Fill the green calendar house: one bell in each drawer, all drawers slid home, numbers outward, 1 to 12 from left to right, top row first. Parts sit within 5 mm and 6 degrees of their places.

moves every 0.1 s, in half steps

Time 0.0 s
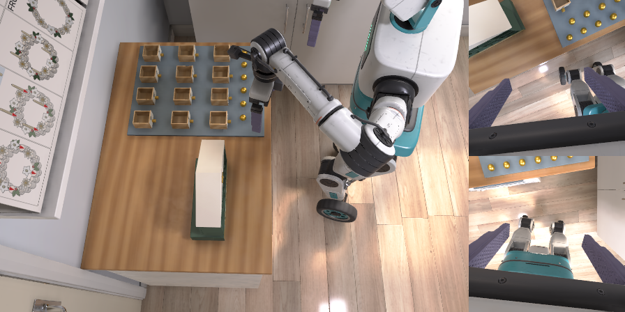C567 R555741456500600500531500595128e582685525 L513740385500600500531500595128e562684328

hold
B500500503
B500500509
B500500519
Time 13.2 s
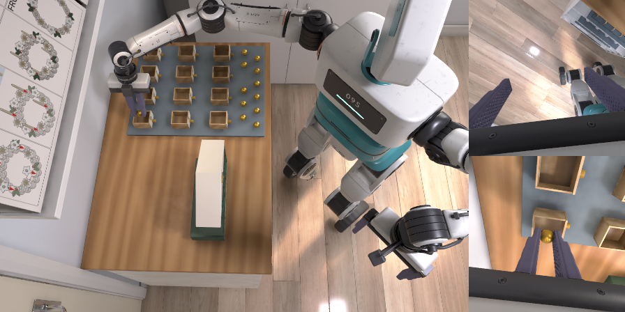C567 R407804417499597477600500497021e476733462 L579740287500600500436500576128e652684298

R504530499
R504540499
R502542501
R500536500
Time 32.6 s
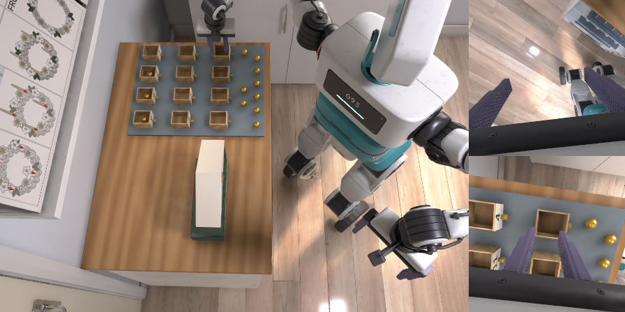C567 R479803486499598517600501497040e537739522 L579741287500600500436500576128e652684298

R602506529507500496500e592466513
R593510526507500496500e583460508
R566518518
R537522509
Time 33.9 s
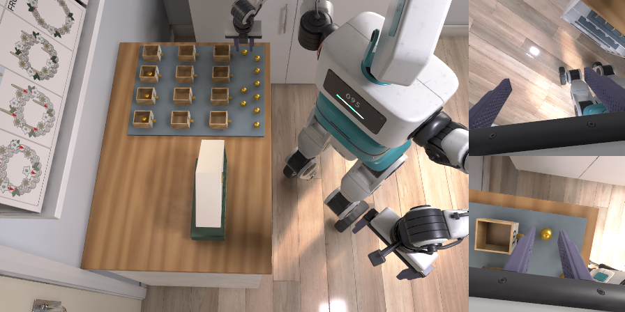C567 R500812492501597522600500497040e556732524 L579740287500600500436500576128e652684298

R500532500e493508502
R500522500
R500512500
hold
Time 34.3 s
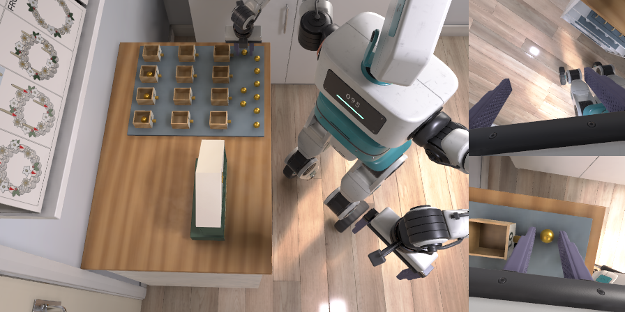C567 R500817492501598522600500497040e555733524 L579740287500600500436500576128e652684298

hold
R500500500500500500460
hold
hold
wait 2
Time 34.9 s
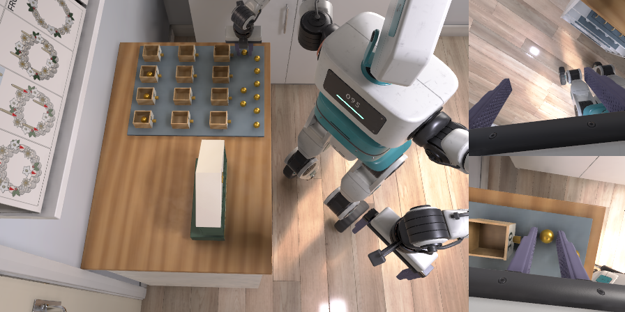C567 R500817492501598522600500497023e555733524 L579740287500600500436500576128e652684298

hold
hold
hold
R500480500
R500458500
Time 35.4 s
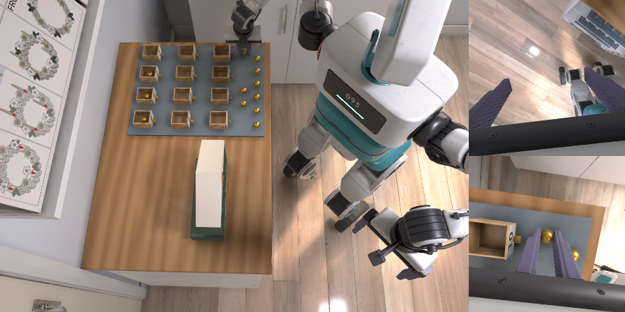C567 R500816492501598522600500497021e555732524 L579740287500600500436500576128e652684298

R496442499e509498498 Le502500501
R485436500e496502501 Le502500501
R460452501e465500500
R433476501e435504501
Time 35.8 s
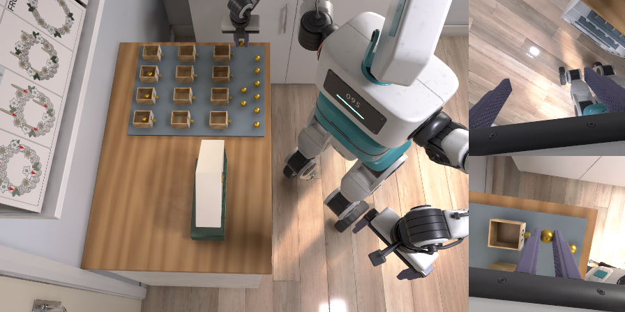C567 R496803492501598522600500497021e554732524 L579740287500600500436500576128e652684298

R412492501
R400498499
R398500499501500502500
R398500499e416504481
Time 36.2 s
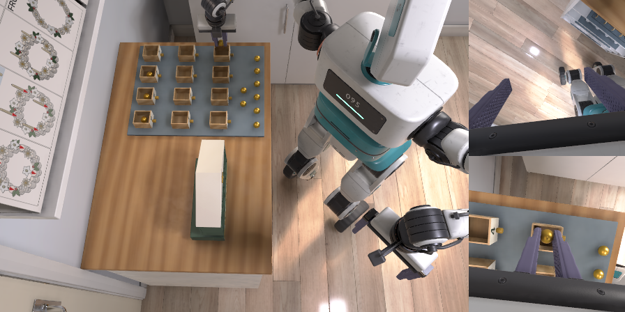C567 R475802492502598522600499496021e534732522 L579740287500600500436500576128e652684298

R398500501e420508476
R398502501
R396502500
R396500500
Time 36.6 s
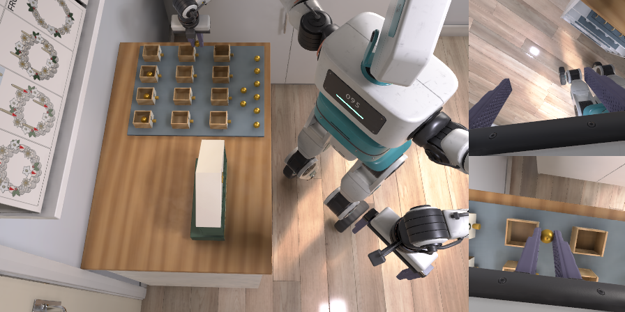C567 R452803492502598522600499496021e516733515 L579740287500600500436500576128e652684298

R397500502
R397500502501498502500
R397500502
R398500501
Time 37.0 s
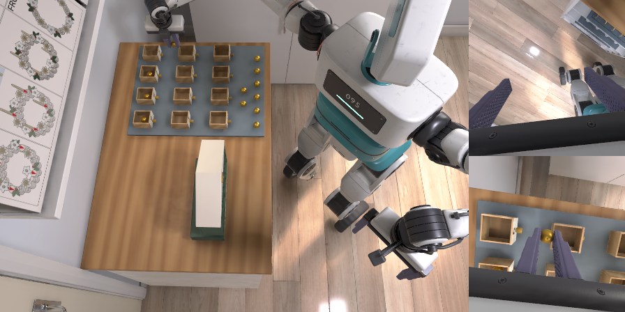C567 R430802492502598522600498497021e499733503 L579740287500600500436500576128e652684298

R403502502
R411504503
R430508502e449498428
R453512503
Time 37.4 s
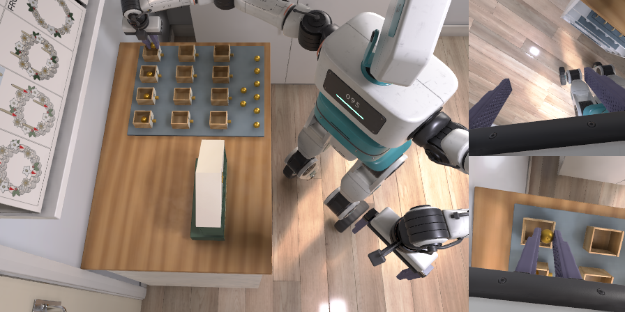C567 R413803491502598521600498497021e485734485 L579740287500600500436500576128e652684298

R474508505
hold
hold
hold
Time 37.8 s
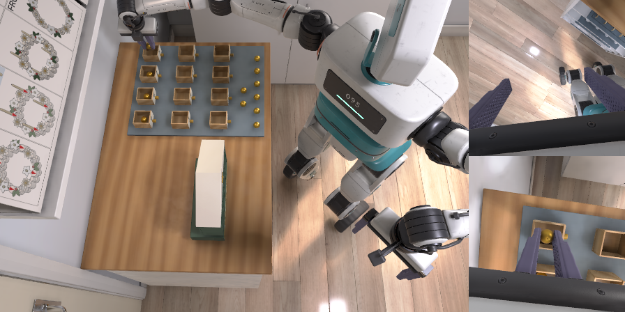C567 R408805492501597522600500497021e483734481 L579740287500600500436500576128e652684298

R502514499
R505530497500502500500
R502540499
R500542500
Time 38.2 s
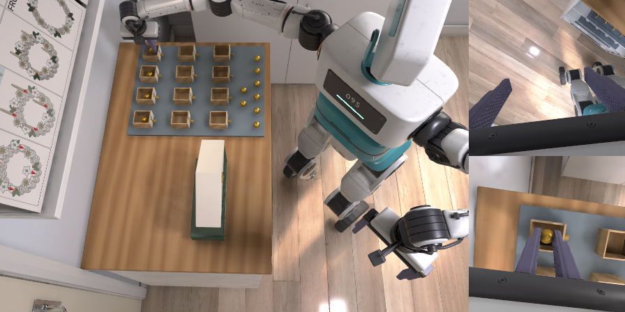C567 R409810492501597523600500496021e483736481 L579740287500600500436500576128e652684298

R500536500
R500526500500500500510
R500514500500500500506
hold
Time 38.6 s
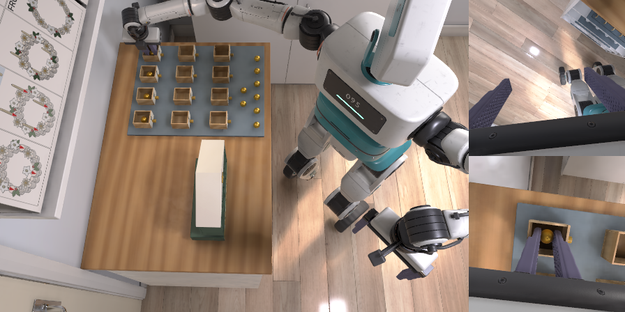C567 R409816492501597523600500496021e482738480 L579740287500600500436500576128e652684298

hold
hold
hold
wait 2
R500478500
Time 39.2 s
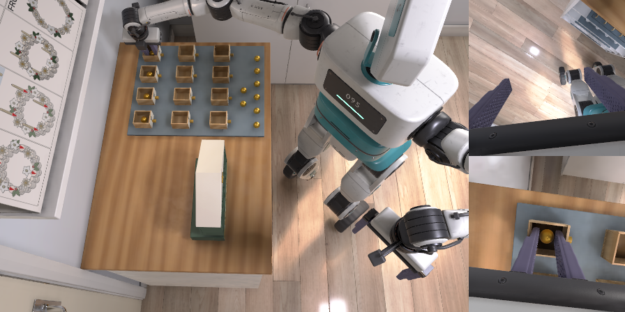C567 R409816492501597523600500496027e482738480 L579740287500600500436500576128e652684298

R501454498
R506436493
R515432486
R534454464498500501500
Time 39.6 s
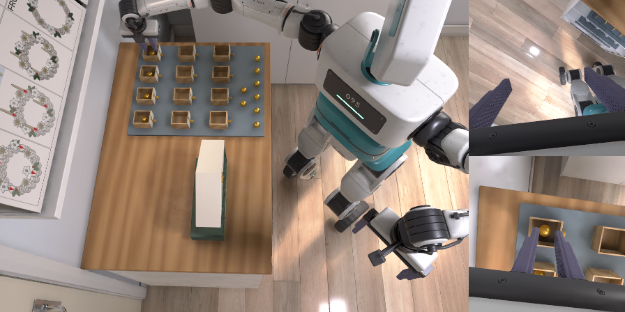C567 R410804490501597523600500496027e484734484 L579740287500600500436500576128e652684298

R554480439494500500513
R568494426494500498500
R572498419494500498500
R575500416492500498500
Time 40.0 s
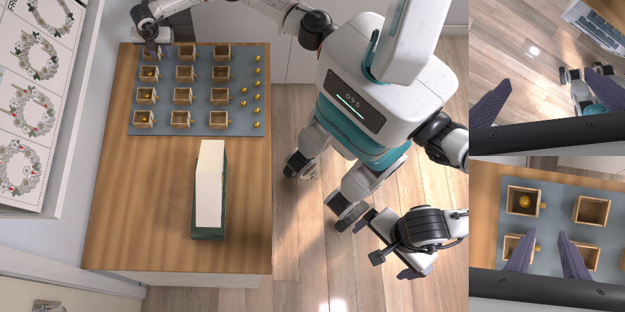C567 R424801475500598519600501497040e492733495 L579740287500600500436500576128e652684298

R575500416492500498500
R577500417492502498500
R577500417492502498500
R575500416490500497500
